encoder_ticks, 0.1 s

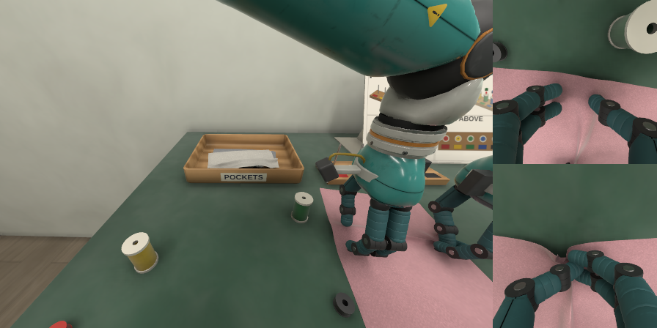R joints 56 76 -67 116 76 -72 -125, 370 -307 15, -1 1 -100, -100 3 1, 0, tips 0 0 140, 12 1 142, -12 5 144. L joints 99 3 -95 70 -84 68 84, 373 -159 29, -2 -1 -100, 100 -3 -2, 29, tips 0 24 146, 12 -22 147, -12 -22 147. Torso joints 482. Base. Head 3 32. Camera 197 5 260, 85 5 -53, 5 -100 0
2685,2917,1283,3366,2918,1229,629,0,0,0,140,12,1,142,-12,5,144,3178,2085,973,2846,1089,2824,3004,29,0,24,146,12,-22,147,-12,-22,147,482,0,0,2048,2083,2413

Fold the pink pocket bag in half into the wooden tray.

2685,2916,1283,3365,2918,1229,629,0,0,13,133,12,-8,138,-12,-9,137,3179,2085,973,2845,1089,2825,3004,32,0,26,146,12,-25,147,-12,-25,147,482,0,0,2048,2083,2413
